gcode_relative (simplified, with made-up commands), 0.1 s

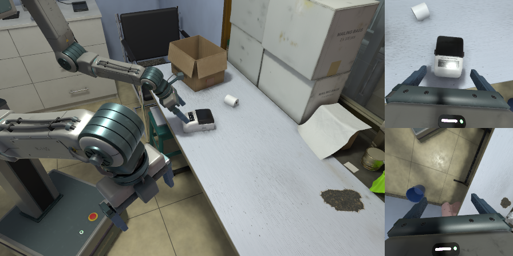R 742 -180 312, 4 15 -99, 37 92 15, 110. L 575 377 86, 48 30 -82, 53 -85 0, 110. Camera 933 -411 762, -28 69 -66, 93 38 0

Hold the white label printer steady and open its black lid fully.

T2 G91 G1 X8.0 Y5.8 Z-13.9 A0.2 B-0.1 C0.3 S110.0
